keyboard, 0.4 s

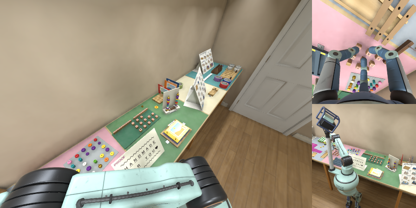R -514 647 -72, -1 100 0, -73 -1 68, 28, tips 0 -22 147, 19 11 147, -20 11 147. Base. Camera 741, 0 67 74, 100 0 0

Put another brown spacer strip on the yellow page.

> x1 B 0 58 0.0
